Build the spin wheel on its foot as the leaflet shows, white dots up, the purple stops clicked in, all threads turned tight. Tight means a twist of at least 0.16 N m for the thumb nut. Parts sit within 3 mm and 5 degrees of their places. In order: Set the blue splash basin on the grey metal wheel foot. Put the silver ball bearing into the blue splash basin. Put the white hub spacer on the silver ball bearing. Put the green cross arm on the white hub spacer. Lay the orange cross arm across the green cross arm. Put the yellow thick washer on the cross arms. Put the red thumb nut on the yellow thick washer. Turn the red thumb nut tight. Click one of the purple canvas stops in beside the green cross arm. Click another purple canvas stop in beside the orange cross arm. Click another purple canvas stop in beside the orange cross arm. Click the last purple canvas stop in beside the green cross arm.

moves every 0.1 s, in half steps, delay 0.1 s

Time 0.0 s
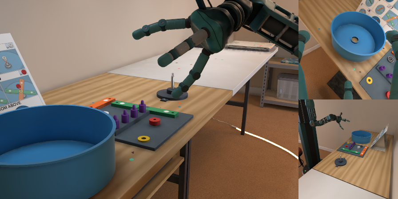C518 R508531399418553480493525597148t500416653i573542653m427542653e614529414

hold
B504500506
B516500521
R498500500 B530501540
B540502554
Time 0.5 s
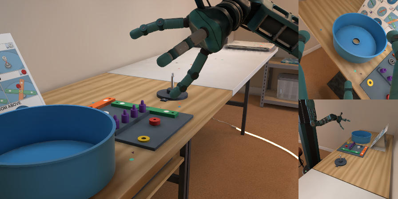C518 R505530395418553476487524596148t500416653i573542653m427542653e609529417

B543502557
B538502550
R502500496 B528501537
B514500518
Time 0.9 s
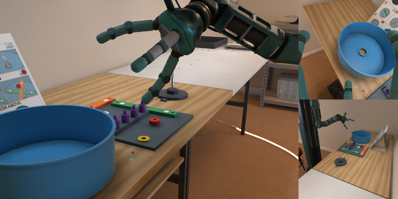C518 R492532387424553464473525593148t500416653i573542653m427542653e594529423

R512496494
R508496500
hold
hold
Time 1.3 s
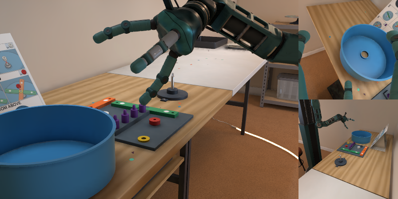C518 R493531386423553463473525593148t500416653i573542653m427542653e593529423

hold
hold
hold
hold
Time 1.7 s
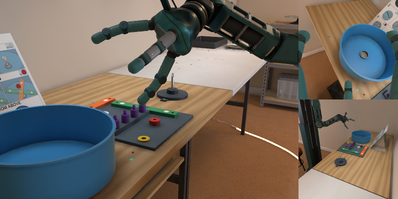C518 R492531387424553463473525593148t500416653i573542653m427542653e593529423

hold
hold
R492502502500504490500t500505500i496498500m504498500
R484502504500506480500t500510500i491495500m509495500
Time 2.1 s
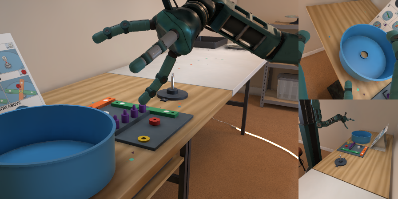C518 R492531387424555464474525593148t500417653i572541653m428542653e592528423

R478502504503510472500t500511500i490494500m510494500
R474504505503512468500t500509500i491495500m509495500
R472504507505514466500t500507500i491495500m509495500
R472504507505516464500t500505500i491495500m509495500
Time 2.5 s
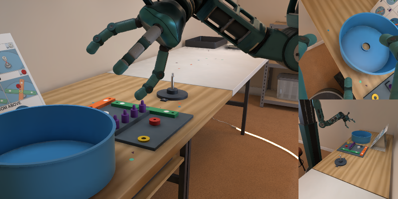C518 R487533388436571471488528595122t500430653i560534653m440535653e580527423

R472504507505516464500t500505500i491495500m509495500
R470504505505518466500t500506500i491495500m509495500
R470504505507518468500t500508500i490495500m510494500
R468506507507520468500t500508500i490494500m510494500
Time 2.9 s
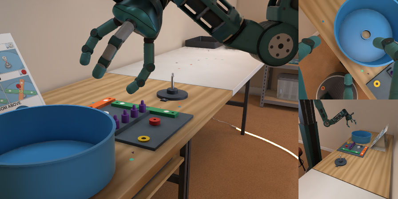C518 R481534390453586481507525597100t500438653i549528653m451528653e566523421

R466508509505522468500t500508500i490494500m510494500
R462508509505524470500t500508500i491495500m509495500
R460508511505528474500t500508500i496497500m504497500
R456510511503530476500t500508500i497498500m503498500
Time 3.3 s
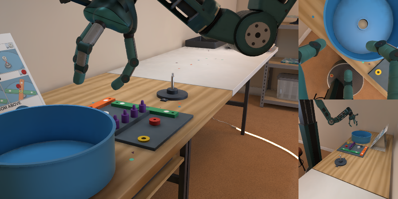C518 R474536392471595492529517594078t500448653i538522653m462522653e553517419

R452512513498532480500t500510500
R450512515498534484500t500506499i489494498m511494498
R448514515498536484500t500502500i499499500m501499500
R448514515498536486500t500504499i497498499m503499499
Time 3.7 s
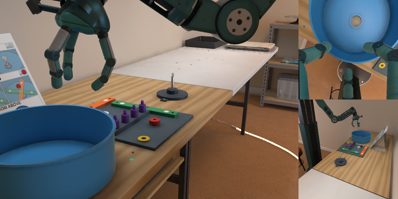C518 R464539395484599496553512584063t500456652i532519652m468519652e543510418

R448512515498536486500t500502500i504502500m496503500
R448512515500536486500m497502500
R446512517500536486500
R450512515500534488500
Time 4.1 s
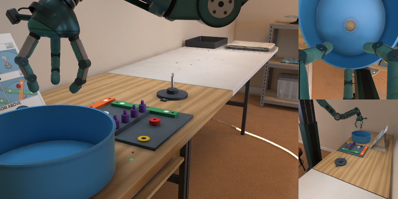C518 R453542398495600499574505567067t500458652i536521652m464521652e533501417

R458510513502528490500
R470508507502520494500
R484504504
R496500502500502500500
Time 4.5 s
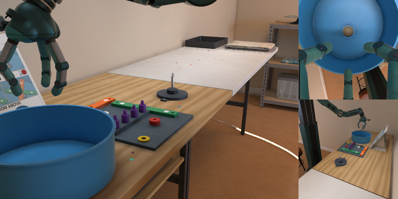C518 R446544400500600500584500554067t500458652i536521652m464521652e526493417

hold
hold
R500502500
R500508500e502508500
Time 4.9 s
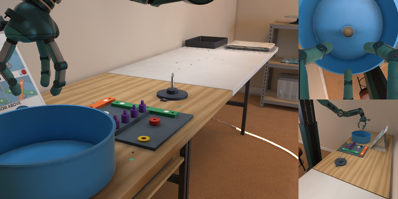C518 R446544401500600500584500555067t500458652i536521652m464521652e526493417

R500520500e502520500
R502532500e500536500
R500544500e500544500
R500554500e500548500
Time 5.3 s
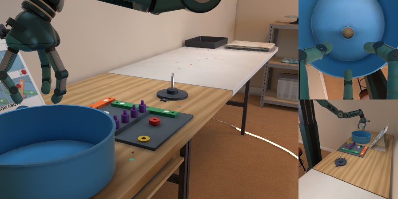C518 R446550401500600500584500555067t500458652i536521652m464521652e526499417

R500556500e502546500
R500548500e502544500
R500542500e500542500
R500540500e500542500
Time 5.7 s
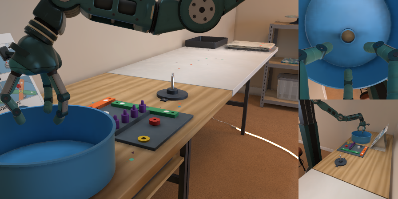C518 R446561401500600500584500555067t500458652i536521652m464521652e526509417

R500540500e500542500
R500540500e500542500
R500540500e500542500
R500542500e500542500
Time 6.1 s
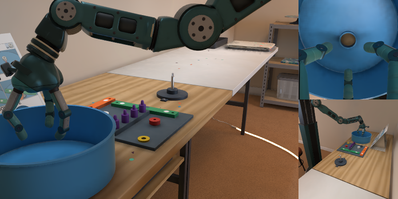C518 R446570400500600500584500555067t500458652i536521652m464521652e527518417

R500542500e500542500
R500540500e500542500
R500534500e500542500
R500524500e498536500
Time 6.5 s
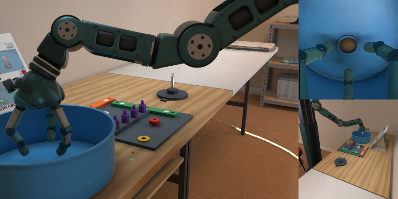C518 R446578400500600500584500555067t500458652i536521652m464521652e527526417

R500512500e498520500
hold
hold
hold
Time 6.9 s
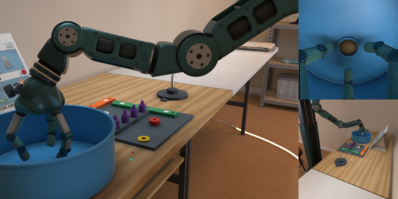C518 R446580400500600500584500555067t500458652i536521652m464521652e526529417

hold
R500504500500502500500
R500508500500504500500
R500510500500506500500
R500512500500508500500
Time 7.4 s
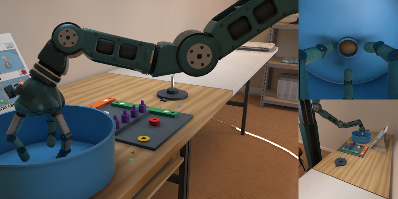C518 R446581401500600500585500553067t500458652i536521652m464521652e527529417

R500512500
R500512500502504500500
R498512500502504500500
R498512500500504500500
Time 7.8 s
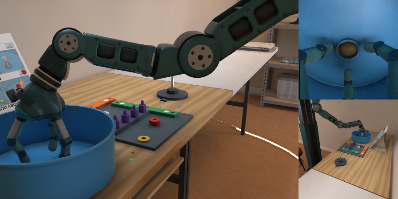C518 R446583401500600500587499549067t500458652i536521652m464521652e527530416

R500510500500504500500
R500510502500504502500
R500512500500504502500
R500512500500504500500
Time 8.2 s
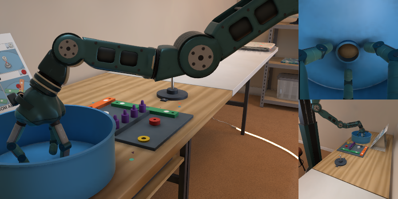C518 R446586401500600500588500547067t500458652i536521652m464521652e527530416

R500512500
R500512500500502500500
R500512500
R500512500
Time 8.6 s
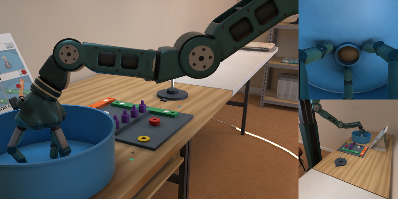C518 R446588401500600500589500545067t500458652i536521652m464521652e527530416

R500512502
R500500500
Rm500500501
R498500500
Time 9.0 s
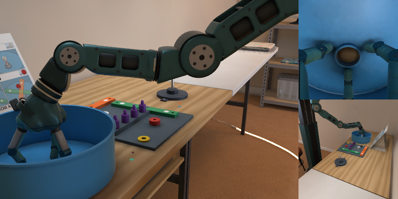C518 R446588400500600500589500545068t500458652i536521652m463521652e527530416

hold
hold
hold
Rt500505500i496498500m505497500
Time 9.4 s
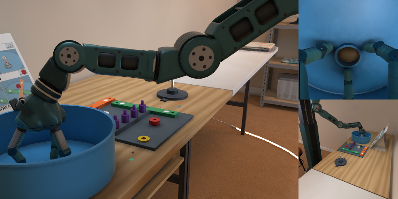C518 R446588401500600500589500545068t500458652i536521652m463521653e527530416

hold
Rt500505500
Rt500505500i496498501m505497500
Rt500505500m505497500
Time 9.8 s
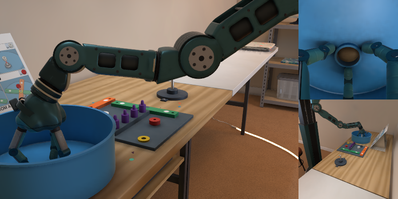C518 R446588401500600500589500545057t500464652i532519652m468519653e527530416

Rt500505500i496498500
Rt500505500i495497500m505497500
Rt500499500i495497500m505497500
Rt500499500i499499500m501500500
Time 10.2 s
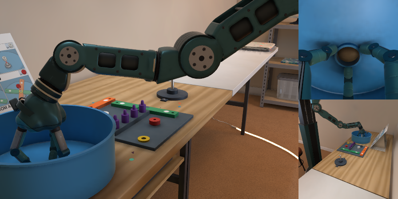C518 R446588401500600500589500545050t500467653i528516653m471517653e527530416

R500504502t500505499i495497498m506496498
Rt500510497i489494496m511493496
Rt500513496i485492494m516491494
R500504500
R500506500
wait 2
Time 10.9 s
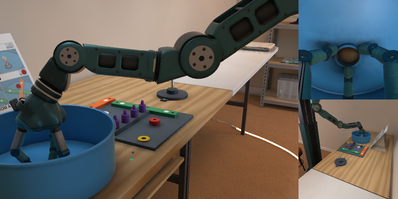C518 R446589401500600500589500545047t500468652i527516652m472516652e527530416

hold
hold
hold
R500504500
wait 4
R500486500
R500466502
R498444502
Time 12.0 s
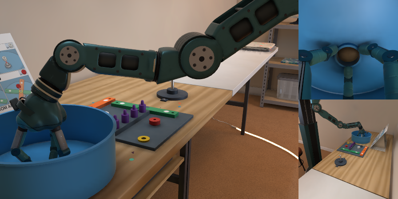C518 R446586401500600500589499545047t500468652i527516652m472516652e527530416

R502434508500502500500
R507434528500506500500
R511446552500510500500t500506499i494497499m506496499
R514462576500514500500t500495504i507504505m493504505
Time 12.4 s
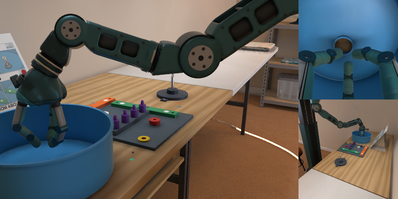C518 R447573406499600500591500542018t500480649i514508647m486508647e528531418

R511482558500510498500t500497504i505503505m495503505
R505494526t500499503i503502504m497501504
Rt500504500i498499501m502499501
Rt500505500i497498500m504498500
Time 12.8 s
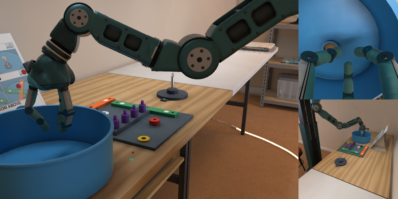C518 R449570414500600500593500537025t500479652i518510652m482510652e528532422

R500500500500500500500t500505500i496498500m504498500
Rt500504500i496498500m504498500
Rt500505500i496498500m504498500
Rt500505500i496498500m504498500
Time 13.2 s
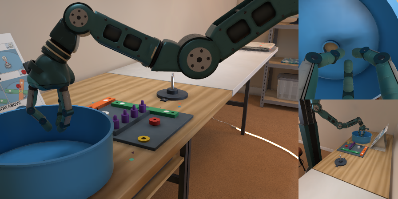C518 R449570414500600500593500537015t500485652i514508652m487508652e528532422

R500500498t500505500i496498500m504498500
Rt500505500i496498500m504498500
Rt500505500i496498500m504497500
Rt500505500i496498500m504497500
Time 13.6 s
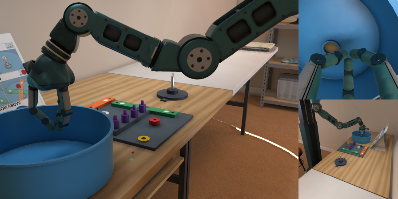C518 R449570414500600500593500537004t500491653i509505652m491505653e528532422

R498504494500500502500t500493500i504503500m495503500
R494516478500498506500t500486500i510506500m490506500
R493528460500496508500t500482500i515509500m485509500
R489540446500496504500t500481500i517510500m483510500
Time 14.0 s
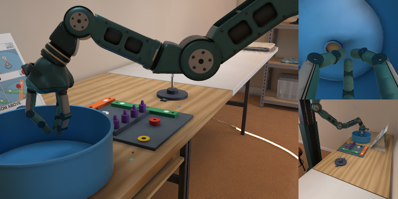C518 R447573410497600500592503539023t500480653i517510652m484509653e529533420

R487540446500496498500t500482500i517510500m483510500
R487530456500498494500t500484500i515509500m485509500
R493518472500498494500
R498508488
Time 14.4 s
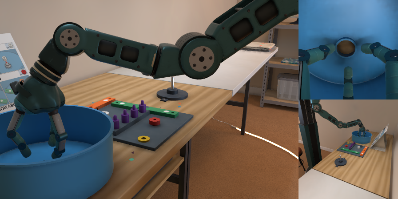C518 R445580400500600500591500541064t500459653i535520653m466520653e527529415

hold
R500500502
hold
hold
R500502500
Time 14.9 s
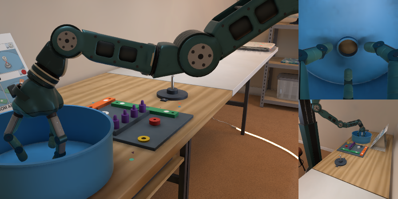C518 R445580400500600500591500541068t500458653i537521653m464521653e526529415

R500506500
R500510500
R500512500
R500512500
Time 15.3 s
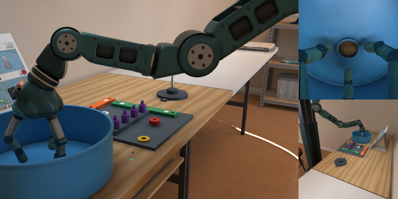C518 R445582400500600500591500541068t500458653i537521653m464521653e527529415

R500512500
R498512502
R498512502
R500510500
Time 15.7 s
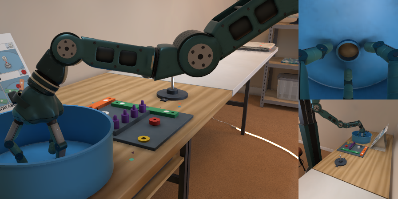C518 R445585400500600500591500541068t500458653i537521653m464521653e526529415

R500510500
R500512500
R500512500
R500512500
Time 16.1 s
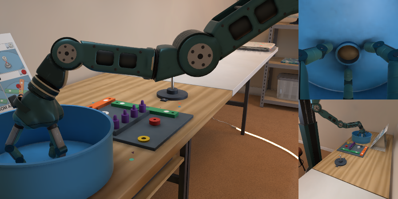C518 R445587400500600500591500541068t500458653i537521653m464521653e526529415

R500512500
R500512500
R500512500
R500500500
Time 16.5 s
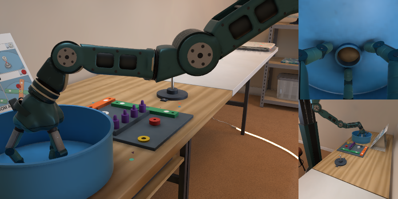C518 R445589400500600500591500541068t500458653i537521652m463521652e526528415

hold
hold
hold
hold
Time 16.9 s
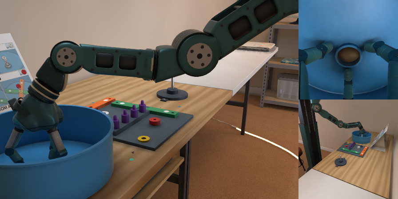C518 R445588400500600500591500541068t500458653i537521652m463521653e526529415

hold
Rt500504500i497498500m503498500
Rt500506500i496498500m504497500
Ri496498500
Rt500506500i496498500m505497500
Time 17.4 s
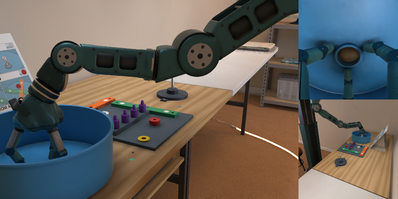C518 R445588400500600500591500541061t500462653i534520652m466520653e526529415

Rt500506500i496498500m505497500
Rt500506500i496498500
Rt500506500i496498500m505497500
Rt500501499i496498500m501500500
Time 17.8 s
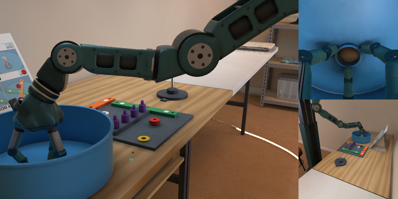C518 R445588400500600500591500541051t500468653i530517652m470517653e526529415

R500504502t500502499i499500500m501499500
R500506502t500507498i494497498m507496498
R502508500t500511497i489494496m512493496
Rt500514495i486492494m516491494
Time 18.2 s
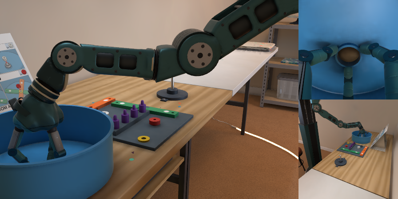C518 R445589400500600500591500541048t500469653i529516652m471517652e526529415

Ri486492495
hold
Rt500512496
hold
R502508502
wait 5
R502488502
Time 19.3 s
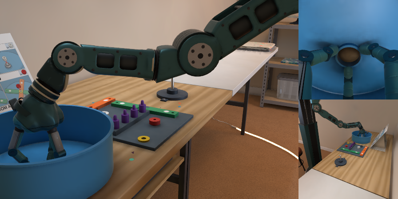C518 R445589400500600500591500541047t500470652i528516652m472516652e526529415

R502468502
R498446502
R500436508500502502500
R505432528500506500500
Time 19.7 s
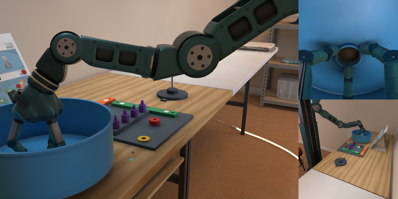C518 R445580401500600500591500540047t500470652i528516652m472516652e527529416

R511436552500508500500
R514450580500512500500
R520466600500516498500
R524472611500518498500
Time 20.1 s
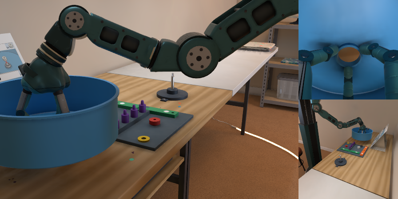C518 R448570416500600500595500532047t500470652i528516652m472516652e528532423

R524474611500518500500
R528474609502518500500
R532478607502518498500
R536480607500520498500
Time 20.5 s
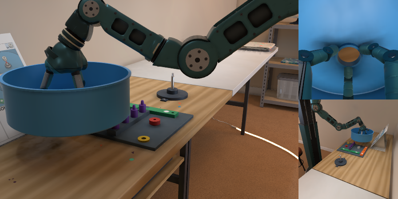C518 R454565439500600500598500520047t500470652i528516652m472516652e531534433

R540480607500520500500
R544482605502522500500
R548484603502522500500
R550486603500522500500
